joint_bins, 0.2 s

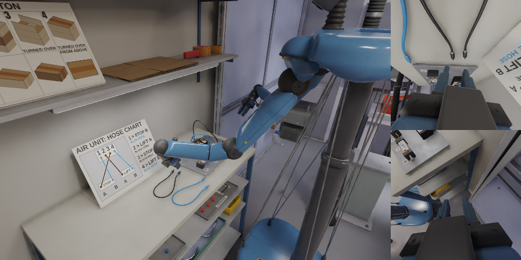R joints 35 29 69 40 -104 -93, 571 -389 118, 26 59 -77, 91 -40 0, 32. L joints 33 28 67 35 -103 63, 556 379 81, 18 -56 -81, 98 7 16, 32. Torso joints 762. Base. Camera -152 1123 810, 54 -71 -45, -79 -61 0

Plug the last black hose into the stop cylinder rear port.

128 128 128 128 128 128 87 131 135 109 134 127 152 87 128 128 128 128
